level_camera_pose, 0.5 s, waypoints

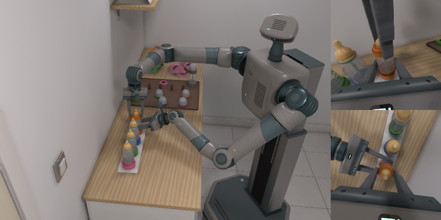R -156 982 1373, -1 100 0, -100 -1 -4, 56. L -161 1052 1375, -86 42 27, 30 0 95, 57. Base. Camera 1111, 0 57 82, 100 -1 0
R461745593499600500400499496056 L460763594414542527530500595057 B500500500

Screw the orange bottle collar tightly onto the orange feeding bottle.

R461745593499600500400499496072 L460763594414543526529500596076
